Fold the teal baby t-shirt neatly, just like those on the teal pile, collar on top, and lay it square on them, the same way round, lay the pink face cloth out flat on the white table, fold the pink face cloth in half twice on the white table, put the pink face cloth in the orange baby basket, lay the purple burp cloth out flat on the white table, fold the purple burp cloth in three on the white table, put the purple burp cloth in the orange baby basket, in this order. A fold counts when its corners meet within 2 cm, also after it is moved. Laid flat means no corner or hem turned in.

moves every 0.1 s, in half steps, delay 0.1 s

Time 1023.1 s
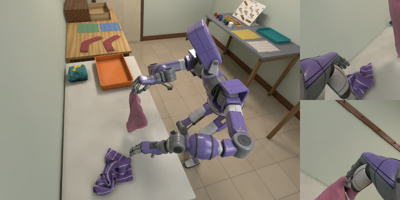C546 R493674434437576483427435480000t516534624i522550626m504550627r487547622e524691511 L507718362466594502594534495096t515512623i521394624m504394626r487393622e620678354

R470532550503506492500 L496504514
R470532550503504492500 L496504514499498497500
R469532551503504492500 L495502516499496497500
R470534550501504491500 L494502517499496497500
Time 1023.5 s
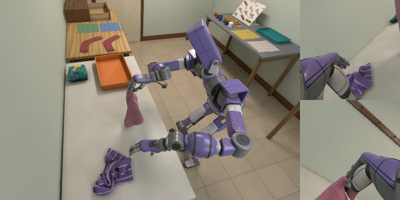C546 R487681444440579486423439482001t515534624i522550625m504550627r487547622e524695521 L506719365468595501595532496096t515512623i521394624m504394626r487393622e619678354

R467534550502504489500 L493502522501496496500
R468534549502504489500 L493502526
R468534549503504488500e507510545 L490502530499498497500
R468534549503502488500e508506543 L490502530499496497500
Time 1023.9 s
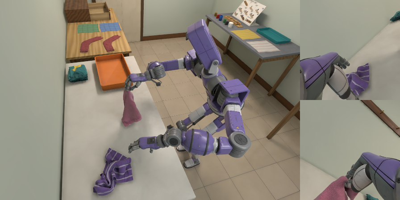C546 R480688455446583489418445483001t515534624i522550625m504550627r487547622e525699531 L505719369470595501595530498096t515512623i521394624m504394626r487393622e616678355

R468534549502502487500e509508544 L491502532501496496500
R467536548502502487500e510510543 L490502534501496496500
R468538546503502488500e511508538 L491504532501496496500
R468540546503502488500 L489504531501496496500
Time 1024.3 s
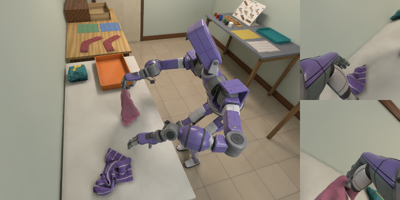C546 R474696465454588491413453484001t515534624i522550625m504550627r487547622e527701540 L503720376473596500596527501096t515512623i521394624m504394626r487393622e612678356

R469538544502500487500 L490504530499496497500
R469540544502500487500 L490506530499496497500
R469542544502500489500 L491506528501496496500
R470544543503500488500 L490506530501496496500
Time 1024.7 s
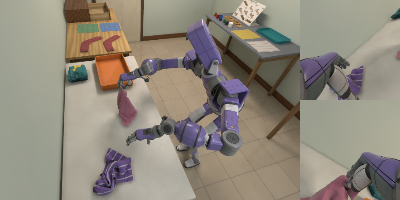C546 R468704474462592493409461483001t515534624i522549625m504549627r487547622e530702547 L501720382475597499597525504096t515512623i521394624m504394626r487393622e607678357

R470542543502500487500 L492506531501496496500
R470542543500500488500 L492508531
R470546543502500489500 L491508532499498497500
R468546541502500489500 L490506534499496497500
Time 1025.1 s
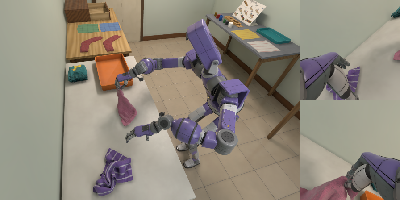C546 R462713483470595494406470483001t515534624i522549625m504549626r487547622e532704552 L499722388478598499597522507096t515512623i521394624m504394626r487393622e602679358

R469546540502498489500e507498519 L489506536501496496500e471494512
R470544538502498489500 L490506534
R470546538502498489500 L489506536499498497500
R472546536501496491500 L489506536
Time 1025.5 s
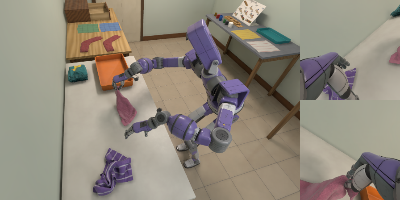C546 R456723492478597495404478481001t515534624i522549625m504549626r487547622e534704556 L497723396480598498598520509096t515512623i521394624m504394626r487393622e596678361

R474544533503496492500 L490506534501498498500
R478538531503496492500 L490504530501498498500
R483530522502496494500 L494504524
R487520516 L495502516
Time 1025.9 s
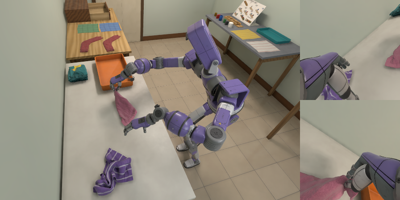C546 R450732499485599496404484478001t515534624i522549625m504549626r487547622e535705557 L495724403482598498598518510096t515512623i521394624m504394626r487393622e591679363

R493510507
R499502502500500500500 L498500503
R500500500
R500500500
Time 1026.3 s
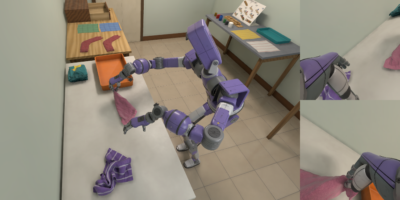C546 R449735501486599496404485477001t516534624i522549625m504549626r487547622e535706557 L494725405482598498598518511096t515512623i521394624m504394626r487393622e589679364

hold
hold
L499500509501498498500t500492502i500503501m500502500r500503500
L497500519499498497500t500486501i500508501m500508499r500509500
L493500536499496497500t500484501i500512501m500511500r500512500
